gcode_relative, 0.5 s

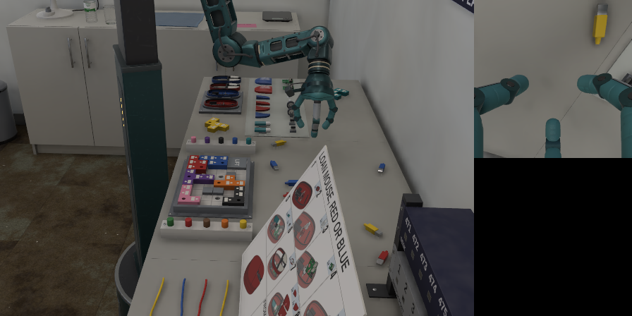R 340 -251 73, -1 1 -100, 39 92 0, 61, tips 0 -39 153, 34 19 152, -34 19 153. Base. Camera -278 -1464 687, 27 84 -47, 95 -30 0

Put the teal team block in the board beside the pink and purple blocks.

G91 G1 X103.3 Y81.7 Z-0.4 A-0.2 B0.0 C25.7 S61.1
